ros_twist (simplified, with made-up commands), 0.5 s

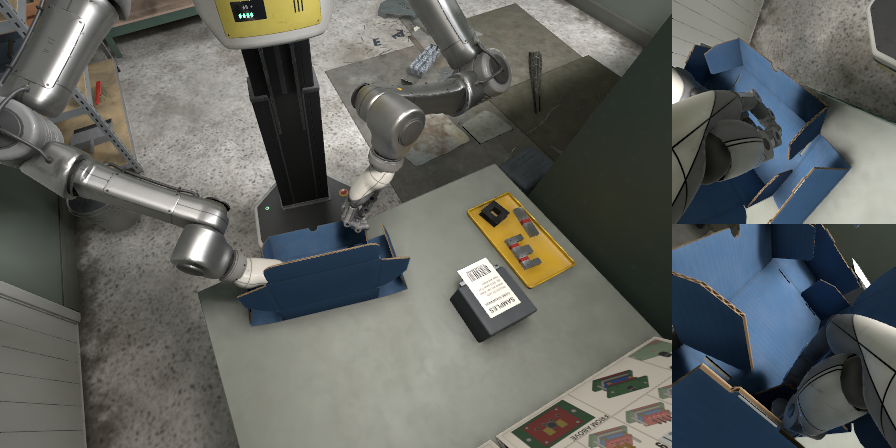R 615 -115 27, 27 0 -96, 1 100 0, 0, tips 18 43 122, 19 57 123, 7 50 66, -11 46 60. L 531 146 135, 35 36 -86, 11 90 42, 0, tips 28 -94 110, 26 -102 117, 5 -91 120, -14 -85 114. Base. Camera 896 -21 766, -51 9 -86, 22 97 -3

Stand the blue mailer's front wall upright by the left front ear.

right_twist: {linear: {x: 0.000, y: 0.000, z: 0.000}, angular: {x: 0.00, y: 0.00, z: 0.00}}
right_gripper: {position: 0.000}
right_thumb: {thumb_x: 0.000, thumb_y: 0.000, thumb_z: 0.000}
right_index: {index_x: 0.000, index_y: 0.000, index_z: 0.000}
right_middle: {middle_x: 0.000, middle_y: 0.000, middle_z: 0.000}
right_ring: {ring_x: 0.000, ring_y: 0.000, ring_z: 0.000}
left_twist: {linear: {x: 0.007, y: 0.023, z: -0.049}, angular: {x: 0.14, y: 0.06, z: 0.01}}
left_gripper: {position: 0.000}
left_thumb: {thumb_x: -0.001, thumb_y: 0.005, thumb_z: -0.002}
left_index: {index_x: -0.002, index_y: -0.005, index_z: 0.002}
left_middle: {middle_x: 0.000, middle_y: 0.000, middle_z: 0.000}
left_ring: {ring_x: 0.000, ring_y: 0.000, ring_z: 0.000}
cmd_vel: {linear: {x: 0.000, y: 0.000}, angular: {z: 0.000}}
